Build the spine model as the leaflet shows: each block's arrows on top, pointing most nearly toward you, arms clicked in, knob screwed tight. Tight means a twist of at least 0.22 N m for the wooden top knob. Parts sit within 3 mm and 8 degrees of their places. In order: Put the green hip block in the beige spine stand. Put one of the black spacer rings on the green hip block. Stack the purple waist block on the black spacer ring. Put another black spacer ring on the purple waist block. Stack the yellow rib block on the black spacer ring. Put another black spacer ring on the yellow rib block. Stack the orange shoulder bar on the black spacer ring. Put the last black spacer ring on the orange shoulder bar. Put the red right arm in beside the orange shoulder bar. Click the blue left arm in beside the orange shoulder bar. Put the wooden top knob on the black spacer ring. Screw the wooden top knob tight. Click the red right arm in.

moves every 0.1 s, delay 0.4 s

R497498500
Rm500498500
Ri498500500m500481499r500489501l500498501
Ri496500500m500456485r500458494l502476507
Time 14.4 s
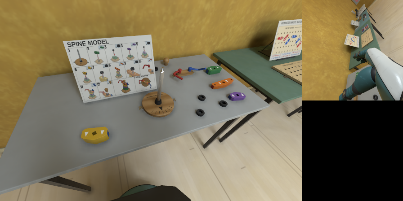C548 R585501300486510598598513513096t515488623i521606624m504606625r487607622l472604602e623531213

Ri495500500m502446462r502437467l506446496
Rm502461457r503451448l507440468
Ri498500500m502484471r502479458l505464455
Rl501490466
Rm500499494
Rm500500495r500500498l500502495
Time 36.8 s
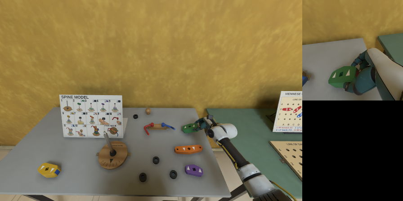C538 R576661381441577526542501591029t515515625i515574626m506544567r490540559l479540554e594618265

hold
hold
Rr499501499
hold
R497497500499500498500t502519497i503481496m500500501
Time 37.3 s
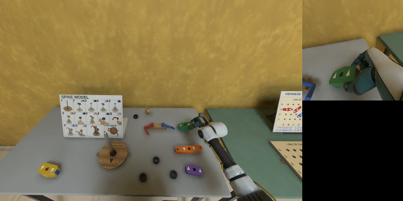C538 R570660384444577530549501587029t515515625i515574626m506544563r490541557l478541552e585624266

R493494502497501494500t503530493i504471492r500501500
R490492505495502490500t503533492i504469490
R489493506492503486500t503534491i504468489
R488495506491503484500t503532492i505469490
R488496506490502484500t502529493i505471491m500500499
R489497506490502484500t502527494i505474493r500501499
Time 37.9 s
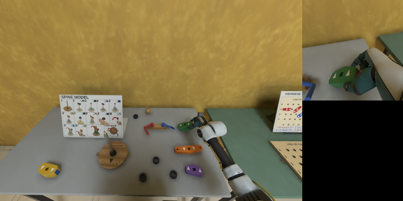C538 R569660384446579529549501587029t515515625i515573626m506545563r490542556l478542551e583624267

R489498506489503483500t501524495i504476494
R489500505489503483500t501522495i503478494
R488501506489502483500
R489502506489502484500
R489502507490502485500t502527494i502475493
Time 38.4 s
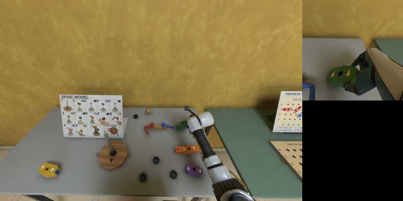C538 R565658387470594518553501585029t515516625i515573626m506545563r490543556l478542551e567628278

R489502507491503487500t503530493i503472491
R489504507493503490500t503530493
R488507509496504494500t503528494i505473492
R486511511499505497500t502526494i504474493
R486513514500507499500t501525494i503476493
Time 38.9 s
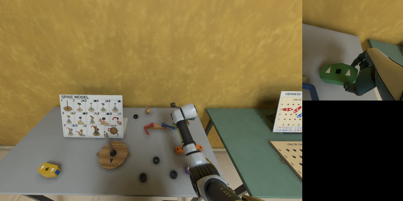C538 R561659390497600501557501582028t515516624i515573625m506545563r490543556l478542551e549624290

R487514514500507500500t501523495i502478494
R490515514500507500500t502521496i503480495
R492517512501507500500t502519497i503482496
R494516510501506499500t501517497i502483496
R497512506501504499500t501516497i502484496
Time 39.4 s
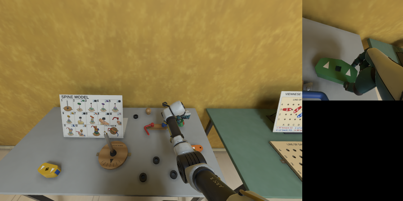C538 R555664395506600493564501577027t515516624i515572625m506545563r490543556l478542551e538618299

R499509504500503500500t501516497
R499511502500503500500t501517497
R499510500t503525495i503479495
Rt504531493i503475493
Rt502515498i501488497
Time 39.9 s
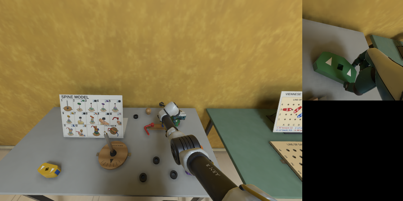C538 R552672402506600493571500570028t515516624i515572625m506545563r490543556l478542551e533606309

R500506496t501499500i501500500
R500501497t501497500i501502500
R499491498t501495500i501504500
R498480499t501490500i500513500m500499503r500498502l500499502
R498474498t501492500m500499507r500499503l501497503
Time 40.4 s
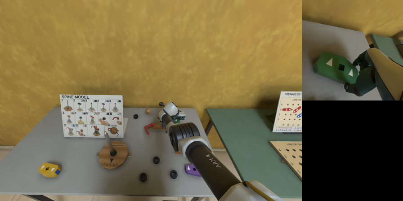C538 R552674404506600494573500568029t512514624i514572625m506545563r490543556l478542551e532596315

R498468499t501499500i500507500m500499509r500498507l501498505
R497466500r500500504l500499503
R497469500m500500504r500500502l500500502
R498477500m500500502r500500502l500500502
R499487500m500500502
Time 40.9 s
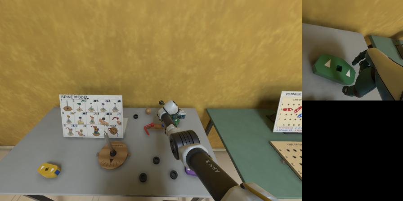C538 R551669403506600493573500568044t514505624i515584625m506544566r490542558l478540553e532603310

Rr500500502l501500502
Rr500500502l501500502
hold
R500497498500500501500t501496500i500505500r500499501l500500501
R501497498502500503500t501493500i500508500r500499501
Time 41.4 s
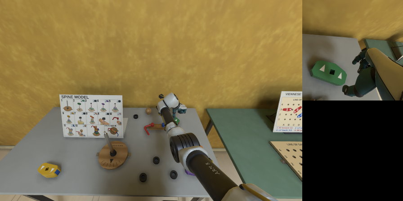C538 R551657404506600493573500568042t515507624i515586625m506543573r490541563l478539558e532605309

R503496496505499505500t500494500
R506494494508498507500i500503500
R508493492511497510500
R509493492512497511500
R509493492513496513500
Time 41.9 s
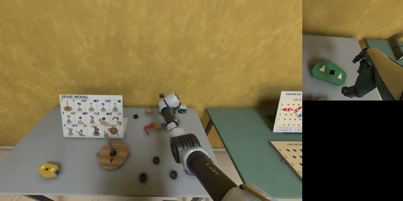C538 R551657404503600495573501568050t515502624i515592625m506543574r490540566l479539560e533605309

R509492492513496513500
R509493492512496513500
R507497494511497513500
R504502496511497513500
R501504498510497511500
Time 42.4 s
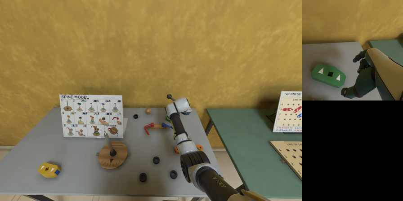C538 R554654401485598514569500572053t515501624i515593625m506543574r490540566l479539560e542618298

R499504499508497508500
R499502500505498506500
R499502499504499505500
hold
R499499499
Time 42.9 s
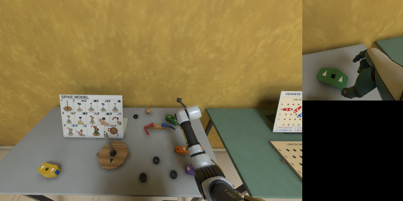C538 R556655400464588530565500576053t515501624i515593625m506543574r490540566l479539560e555625287

hold
hold
hold
R495507502t500504500i500497500
R490516506500499500500t500509501i500492501m500500499r500500499l500500499
R487523509t500505501i500496501m500501500r499500500l501500500
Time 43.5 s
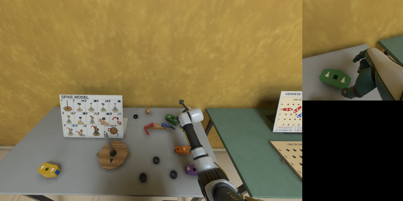C538 R556656401459585534564500577053t515501624i515593625m506543574r490540566l479539560e557626285

R486523510t500499500i500500499r500500501
R487524510i500502499m500500501r500500501
R487522509
R489519507
R490514505t500506500i500493500
